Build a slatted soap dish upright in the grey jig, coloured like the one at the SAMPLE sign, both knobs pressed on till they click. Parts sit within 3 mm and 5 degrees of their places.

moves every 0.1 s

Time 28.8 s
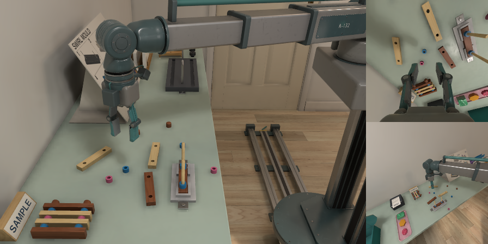C530 R461604425500600500589500455043e485548436

R447533529500507500500
R452542526500507501500
R456546524500507501500
R463540520500506501500
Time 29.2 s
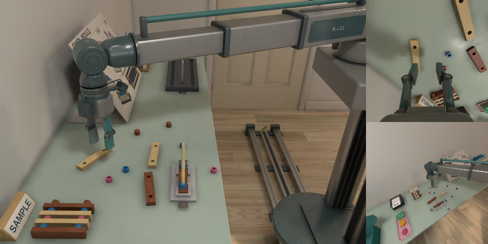C530 R444618434500600500585500448043e469559443

R472532516500504500500
R483519510
hold
hold
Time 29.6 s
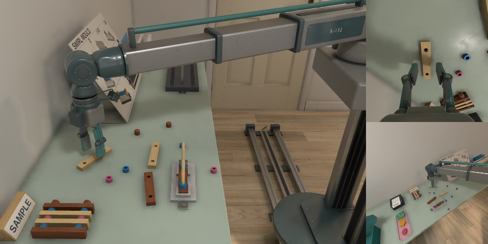C530 R439625437500600500584500446043e461567447

hold
R500506500
R499513500
R499517500
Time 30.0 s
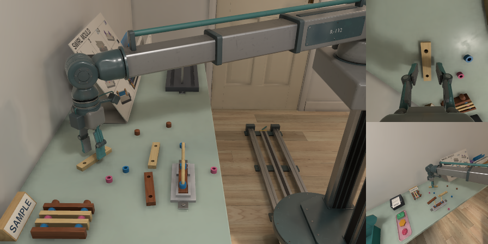C530 R438628437500600500584500446042e461568447

R499516500
R500511500
hold
hold
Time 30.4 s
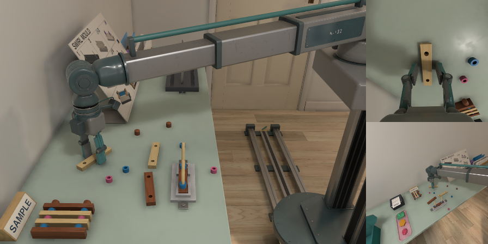C530 R438631437500600500584500446043e461572447

R500500500500501500460
R500500500500501500460
R500500500500500500460
R500500500500500500463
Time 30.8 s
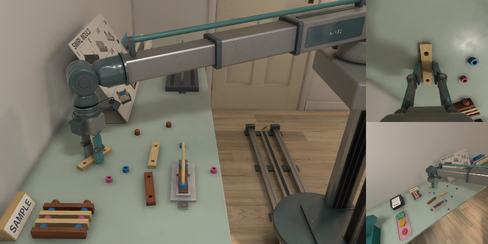C530 R438631437500600500584500445022e461572447

hold
hold
R501497500
R503487499500499500500
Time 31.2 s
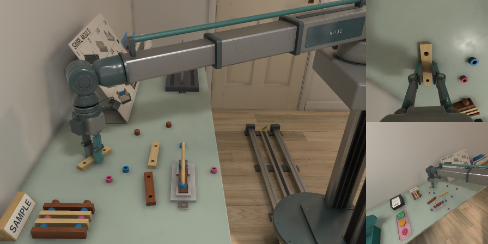C530 R438631437500600500584500445021e461572447

R507475498500498500500
R518464493500494500500
R530458488500490500500
R539456484500487500500
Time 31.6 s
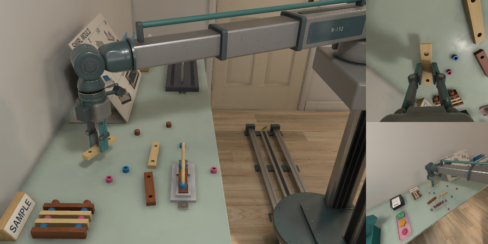C530 R445618434500600500588500452021e466563445

R543457483500485500500
R546462482500485500500
R550469480500485500500
R555479479500485500500
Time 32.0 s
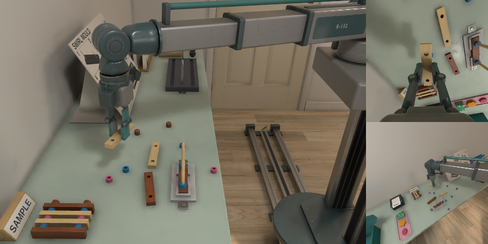C530 R462606428500600500595500468021e482551440

R557488478500485500500
R558495477500485500500
R559498476500485499500
R559500477500485499500
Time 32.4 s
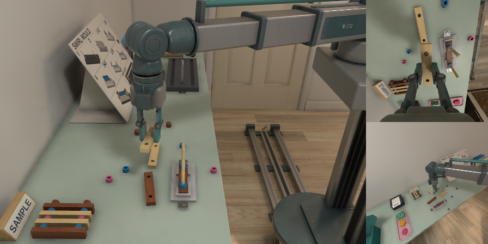C530 R482604420500600500599500486021e501548434

R557500478500486500500
R549500481500488500500
R537500485500491500500
R522500491
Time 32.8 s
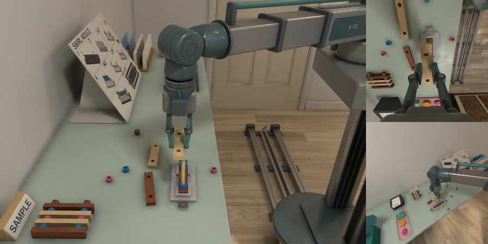C530 R498604414499600500600501499021e517548429

hold
hold
hold
hold
R500505500
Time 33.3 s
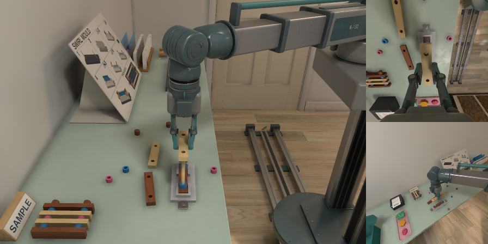C530 R499604414500600500600500500021e519548429

R500509500
R500512500
R500512500
R500518500
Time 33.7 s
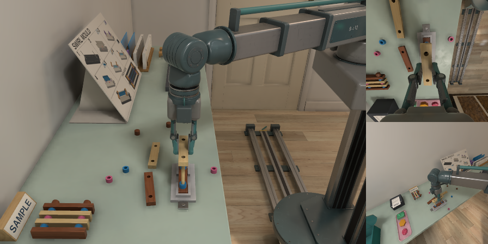C530 R499608414500600500600500500021e519551429

R499525500
R499534500
R500537500
R500532500
